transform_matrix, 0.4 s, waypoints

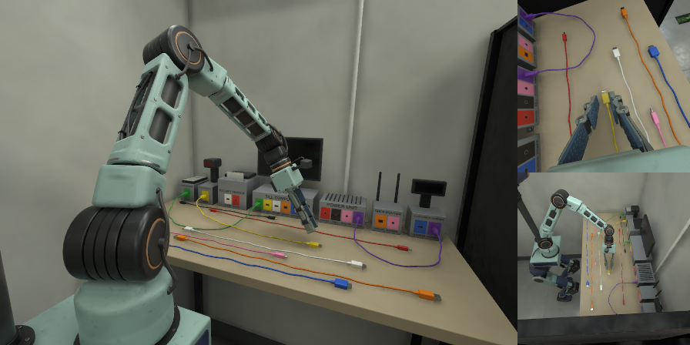R 506 -189 70, -1 -50 -87, -100 2 0, 25. Base. Camera -218 -316 363, 91 37 -19, 38 -92 2
matrix: -0.017 -1.000 -0.011 0.506 -0.867 0.020 -0.497 -0.189 0.497 0.001 -0.867 0.070; gripper: 0.025
base: 0.000 0.000 0.000

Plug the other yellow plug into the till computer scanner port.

matrix: -0.011 -1.000 -0.007 0.506 -0.865 0.013 -0.501 -0.194 0.501 0.001 -0.865 0.025; gripper: 0.029
